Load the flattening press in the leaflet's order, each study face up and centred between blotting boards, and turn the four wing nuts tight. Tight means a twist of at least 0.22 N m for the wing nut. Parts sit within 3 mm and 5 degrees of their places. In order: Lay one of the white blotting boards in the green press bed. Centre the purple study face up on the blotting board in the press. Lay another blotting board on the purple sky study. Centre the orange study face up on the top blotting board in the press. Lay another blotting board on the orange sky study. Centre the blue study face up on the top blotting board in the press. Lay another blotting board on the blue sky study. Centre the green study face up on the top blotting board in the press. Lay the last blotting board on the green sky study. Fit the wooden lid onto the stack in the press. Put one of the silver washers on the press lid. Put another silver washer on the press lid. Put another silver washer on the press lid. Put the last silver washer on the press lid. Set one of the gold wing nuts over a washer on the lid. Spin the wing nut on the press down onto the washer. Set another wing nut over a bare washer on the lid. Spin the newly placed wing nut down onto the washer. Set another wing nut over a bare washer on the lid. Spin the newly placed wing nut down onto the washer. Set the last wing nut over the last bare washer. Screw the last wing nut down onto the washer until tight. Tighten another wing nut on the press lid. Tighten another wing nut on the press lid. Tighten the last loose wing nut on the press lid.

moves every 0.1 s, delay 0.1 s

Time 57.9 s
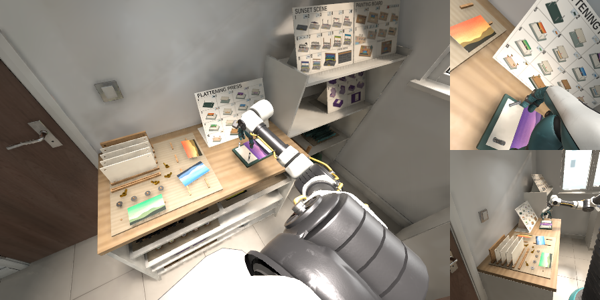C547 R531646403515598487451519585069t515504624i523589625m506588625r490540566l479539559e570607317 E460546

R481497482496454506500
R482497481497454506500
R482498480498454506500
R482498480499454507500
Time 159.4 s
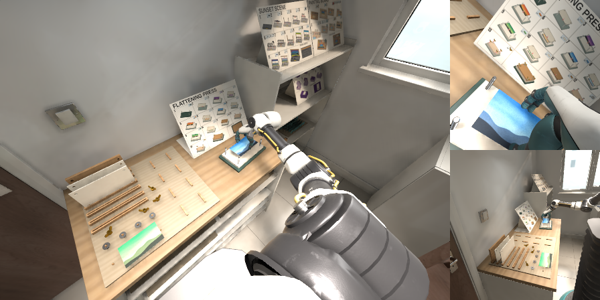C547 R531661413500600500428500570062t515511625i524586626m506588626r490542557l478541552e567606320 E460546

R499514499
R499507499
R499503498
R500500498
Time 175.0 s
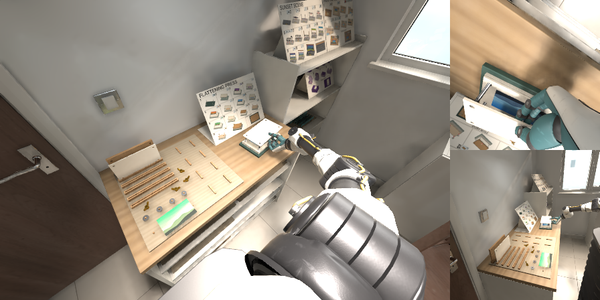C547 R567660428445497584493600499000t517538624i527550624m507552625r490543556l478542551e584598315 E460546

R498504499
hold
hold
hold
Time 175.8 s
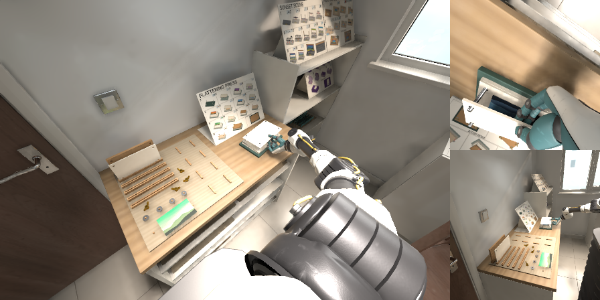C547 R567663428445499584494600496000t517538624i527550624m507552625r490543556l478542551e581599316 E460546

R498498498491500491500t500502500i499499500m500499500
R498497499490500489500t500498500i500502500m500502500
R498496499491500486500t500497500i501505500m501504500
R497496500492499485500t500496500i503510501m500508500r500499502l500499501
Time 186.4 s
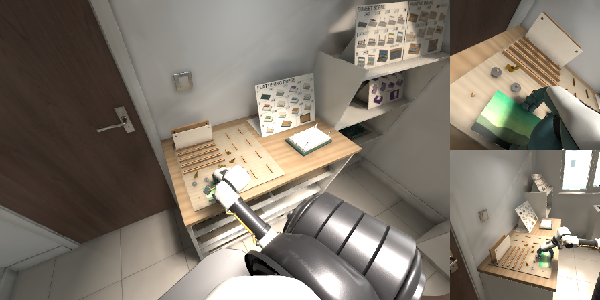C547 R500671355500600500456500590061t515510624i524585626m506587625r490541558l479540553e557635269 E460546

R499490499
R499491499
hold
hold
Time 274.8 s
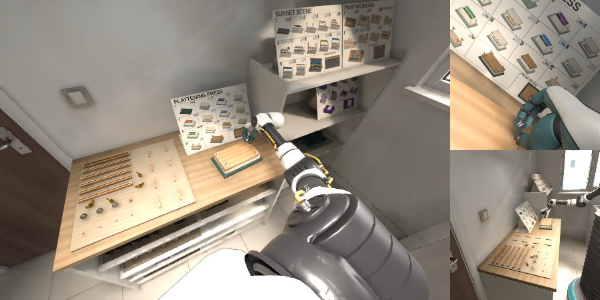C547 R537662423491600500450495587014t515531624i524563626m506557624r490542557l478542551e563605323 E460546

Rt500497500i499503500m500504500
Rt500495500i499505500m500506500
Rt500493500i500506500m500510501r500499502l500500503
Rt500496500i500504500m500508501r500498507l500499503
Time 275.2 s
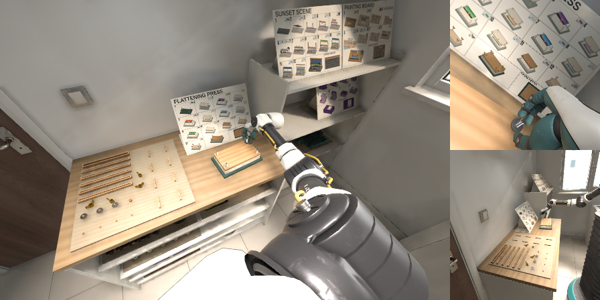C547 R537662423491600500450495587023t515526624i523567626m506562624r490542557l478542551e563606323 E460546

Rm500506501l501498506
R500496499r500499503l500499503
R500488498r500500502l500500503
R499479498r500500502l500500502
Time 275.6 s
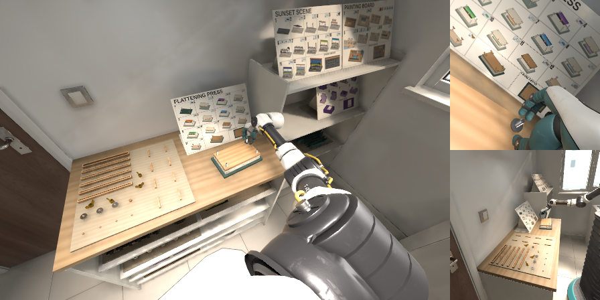C547 R537661423491600500450495587031t515523624i523570626m506570625r490540563l478540557e563606323 E460546

R500474498
R499475499r500500502
R500483499l500499501
hold
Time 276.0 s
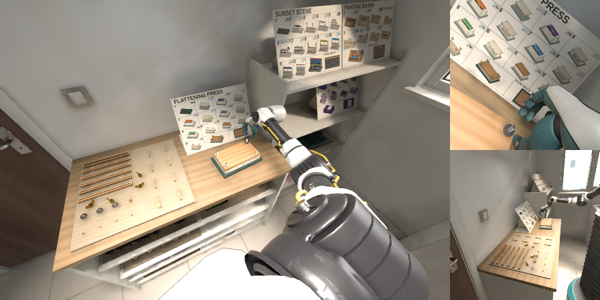C547 R537653423491600501450495587031t515523624i523570626m506570625r490540565l478540558e567603323 E460546

hold
Rl501500500
R498497498t500497500i500503500m500503500
R491495494500498500500
R481492490499495499500
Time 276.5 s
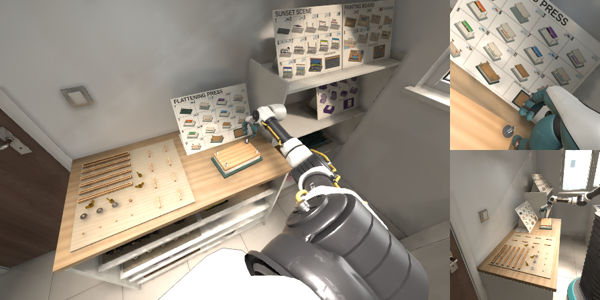C547 R536652423491600500450495587033t515523624i523571626m506571625r490540566l479539559e568603323 E460546

R464489483499491499500
R450487477499488499500
R441490472498485498500
R438493471499484497500
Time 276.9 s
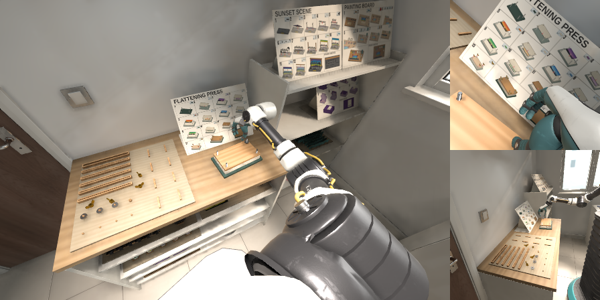C547 R520648415493600498439497579037t515521624i523573626m506573625r490540566l479539559e565606322 E460546

R437498471500485497500
R436502471500485497500
R436506472500485497500
R437510472500486498500
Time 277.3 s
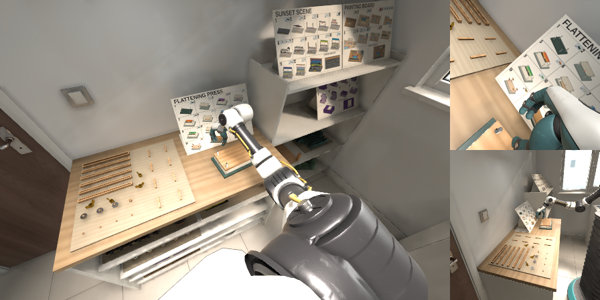C547 R495648404498600496423501564037t515521624i523573626m506573625r490540566l479539559e549614320 E460546

R438513471500486499500
R439515471500485499500
R440516472501485500500
R440519471501486501500
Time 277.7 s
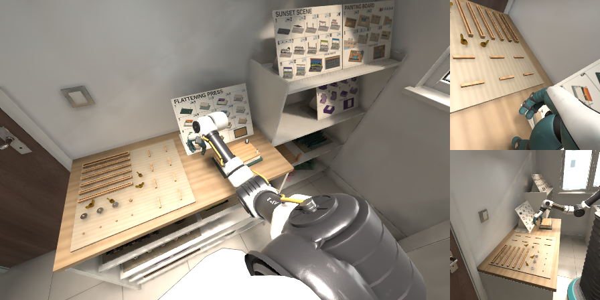C547 R470655393501600496411503546037t515521624i523573626m506573625r490540566l479539559e528619315 E460546

R443518472502487501500
R446516473503488501500
R459512479503491501500
R473508485502494501500
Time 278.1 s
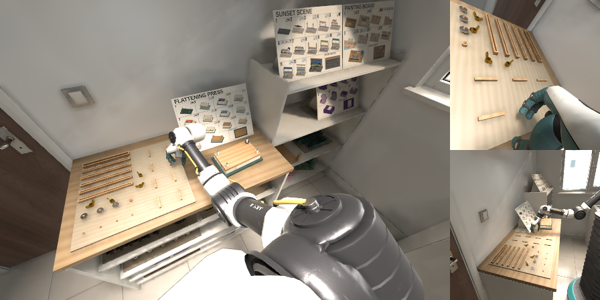C547 R450662384500600498405501531037t515521624i523573626m506573625r490540566l479539559e510619309 E460546

R488503492501497500500
hold
hold
R500498499
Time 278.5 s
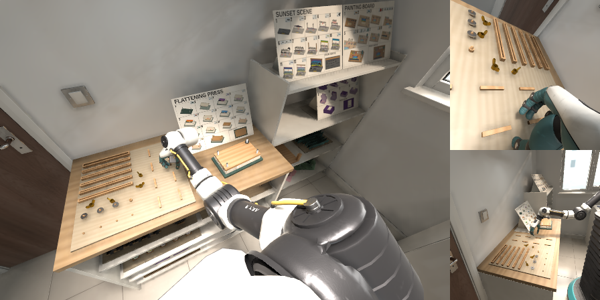C547 R443664380500600500403500526037t515521624i523573626m506573625r490540566l479539559e505618307 E460546

B500501501
B500508508
B501522520
B501537534
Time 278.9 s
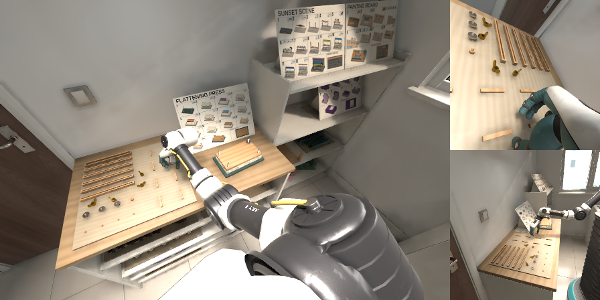C547 R442664380500600500403500526037t515521624i523573626m506573625r490540566l479539559e505618307 E460546

B500549546
B500556553
B500558555
B500554552
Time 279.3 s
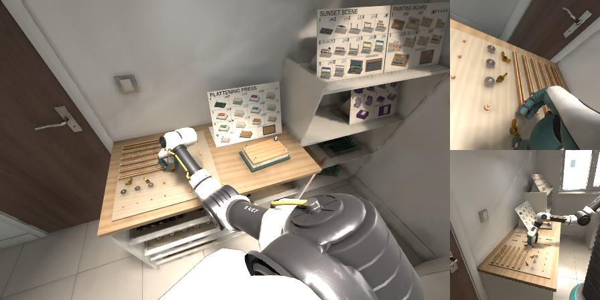C547 R442664379500600500403500526037t515521624i523573626m506573625r490540566l479539559e509618308 E460546

B500546544
B500532531
B500516516
hold
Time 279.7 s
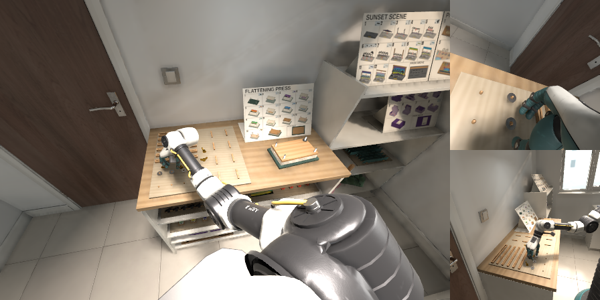C546 R444664381501600500403501526037t515521624i523573626m506573625r490540566l479539559e509618309 E460546

hold
hold
hold
hold
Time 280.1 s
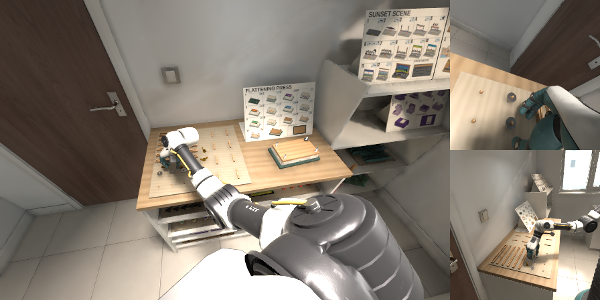C547 R442664380500600500403500526037t515521624i523573626m506573625r490540566l479539559e504618307 E460546

hold
hold
hold
R500504498
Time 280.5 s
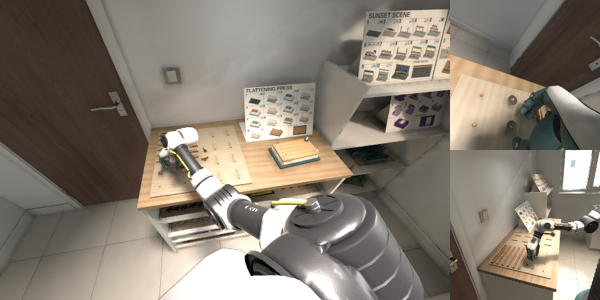C547 R443664380500600500403500526037t515521624i523573626m506573625r490540566l479539559e505618307 E460546

R497509497
R496515496500501500500
R497515497
R499513497
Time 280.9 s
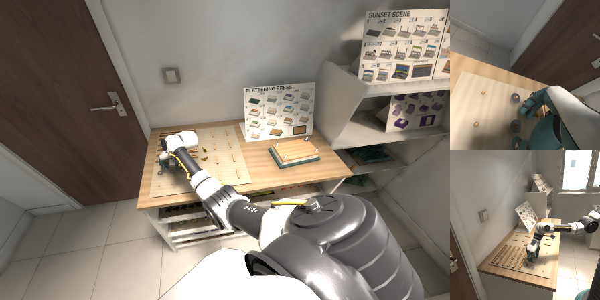C547 R441669380500600500404500527037t515521624i523573626m506573625r490540566l479539559e504618307 E460546

R500509498
hold
hold
hold
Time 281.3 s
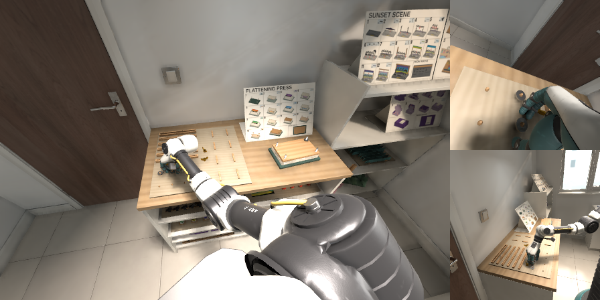C547 R441673379500600500404500527037t515521624i523573626m506573625r490540566l479539559e504618306 E460546

Rt500505500i500494500m500495500
hold
Rt500505500i500494500m500495500
Rt500504500i500494500m500495500
Rt500503500i500494500m500495500
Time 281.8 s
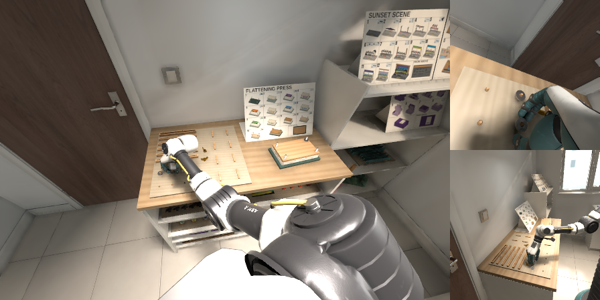C547 R441673379500600500404500527028t515525624i523568626m506568625r490540566l479539559e504618306 E460546

Rt500503500i500493499m500495500
Rt500504500i500498499m500495500
Rt500504500m500495500
Rt500499500i500498500m500499500
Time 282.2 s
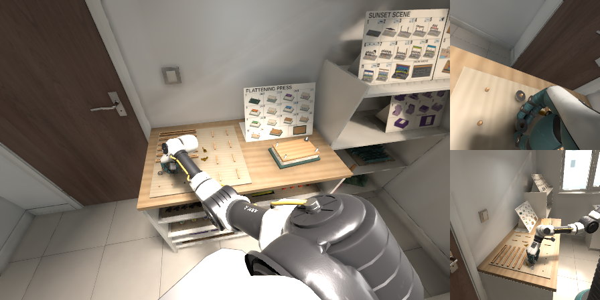C547 R441673379500600500404500527018t515529624i524562626m506562626r490540566l479539559e504618306 E460546

Rt501506498i499495499m500497498r500500499
Rt501511497i499492498m500495497r500500497l500500497
Rt501512497
Rt501512497i499492498m500495498r500500497l501500497
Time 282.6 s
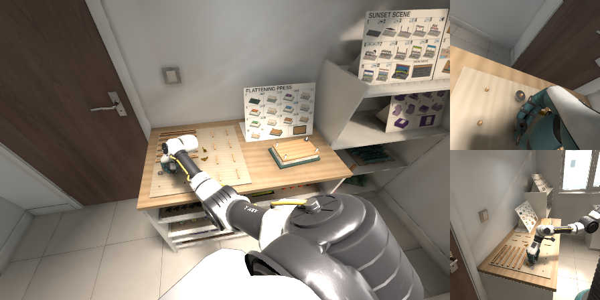C547 R441673379500600500404500527016t515530624i524562626m506560625r490540565l479539558e504618306 E460546

Ri499491497r500500497l501501498
Rm500494498r500500497l501501498
Rt501512497i498491497r500500497l500500498
Rr500500497l500500498
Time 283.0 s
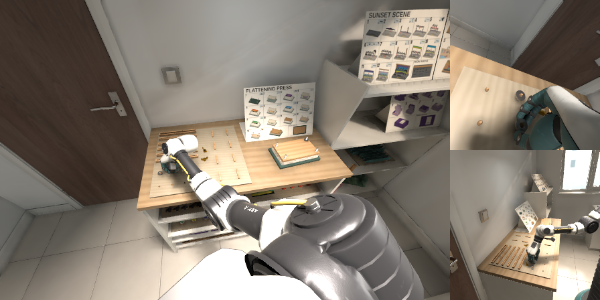C547 R441673379500600500404500527015t515530624i525561626m506560625r490540561l479540555e504618306 E460546

R500496498t502513496l500500498
R500492498t502514496m499494497r500501498l500501498
R505486500500502500500
R513479502500505499500i498491497r499501499l500501499
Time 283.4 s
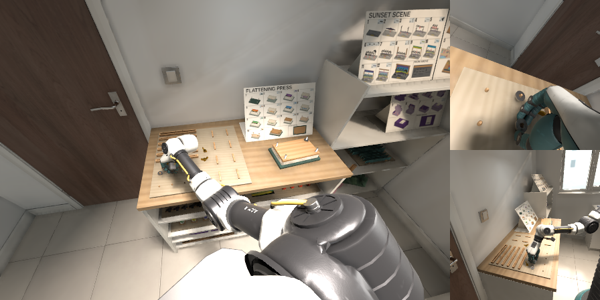C547 R441672379500600500404500527015t515531624i524561626m506560625r490540558l479540552e504618306 E460546

R527477504499510497500t502515496r499501499l500501499
R542480507499516496500i498490497m500494498
R555483509499521495500t502516495r500501499
R562485510500524495500r500501499
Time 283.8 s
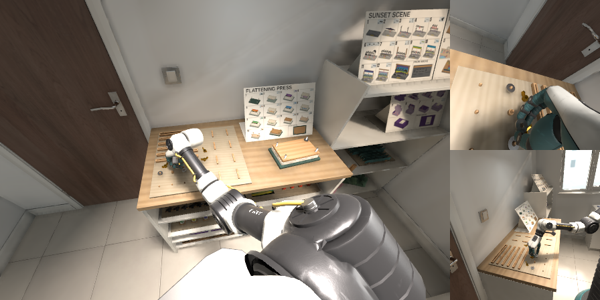C547 R449665381503600499407503536015t515530624i523561626m506559625r490541557l478541551e511622305 E460546

R565486509501526495500r500502499
R565488508503527496500
R566489508504528496500
R566490509505528497500
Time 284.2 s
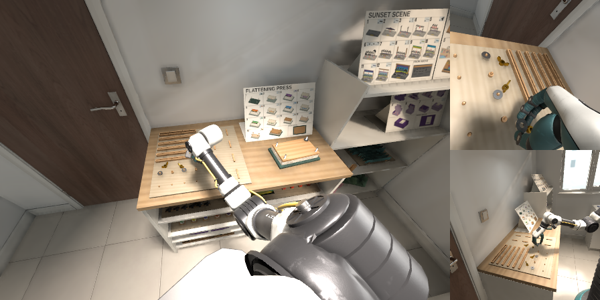C547 R478659385509600498429507570015t515531624i523562626m506560625r490543556l478542551e528627302 E460546

R565490509506527497500
R565491508506527497500
R565491508506527497500
R566492509506527496500
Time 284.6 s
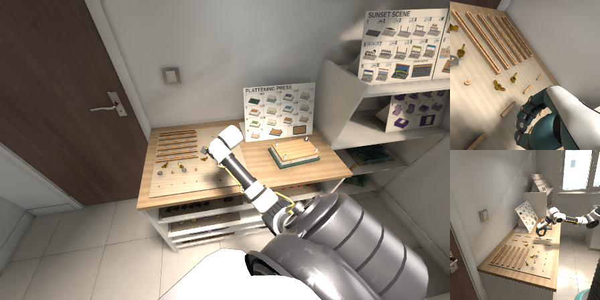C547 R505655389513599502461503592015t515531624i523562626m506560625r490543556l478542551e550627301 E460546

R565492509506527496500
R566492508506528495500
R565492508505528495500
R565492508505528495500
